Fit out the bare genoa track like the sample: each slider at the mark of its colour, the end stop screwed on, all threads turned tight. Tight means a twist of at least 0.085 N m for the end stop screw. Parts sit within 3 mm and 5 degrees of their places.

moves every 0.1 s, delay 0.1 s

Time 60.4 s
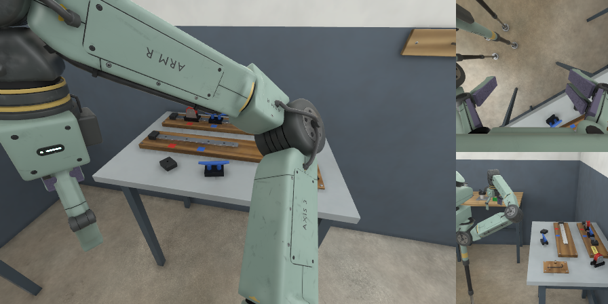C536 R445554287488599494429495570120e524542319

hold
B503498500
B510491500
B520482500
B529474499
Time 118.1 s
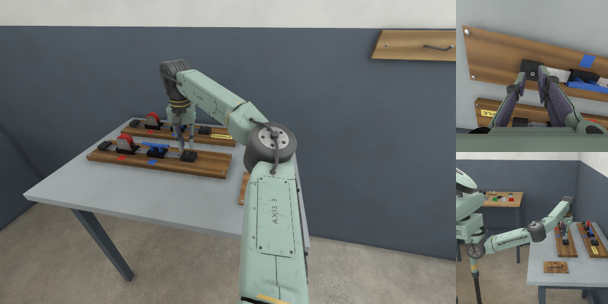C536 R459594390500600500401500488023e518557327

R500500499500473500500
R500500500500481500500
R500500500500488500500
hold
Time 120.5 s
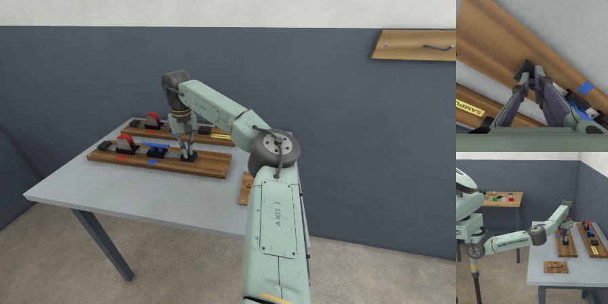C536 R459602390500600501409500459009e521561327

R498500500500547500500
R497500500500558500500
R497500501500558501500
R497500501500559501500
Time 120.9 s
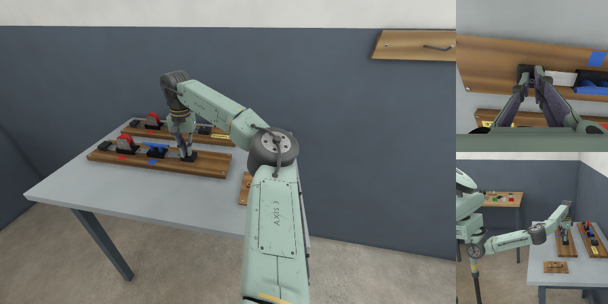C536 R458602390500600500405500532009e520560327

R497500502500558500500
R498500503500559500500
R498500503500560500500
R499500503500559500500
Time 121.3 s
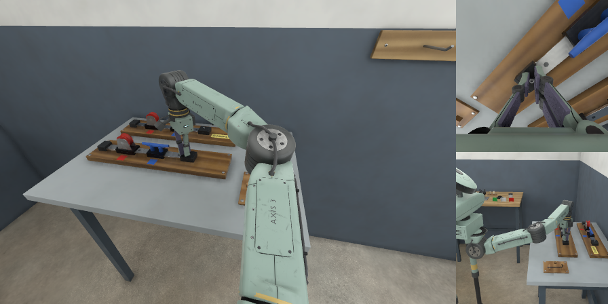C536 R457602391500600500462500593009e518558327

R500500503501558500500
R500500503501559500500
R501500503500559500500
R501500503500559500500
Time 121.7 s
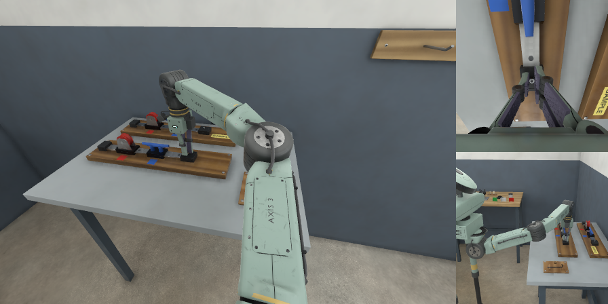C536 R457602392500600500535500594009e517557327

R502500502500558500500
R502500502500559500500
R503500501500558500500
R503500501500560500500
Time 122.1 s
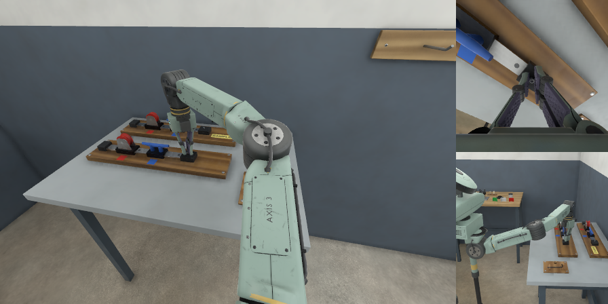C536 R458602393500600500597500526009e517555326

R503500500500559500500
R503500500500558499500
R503500499500559499500
R502500498500558500500
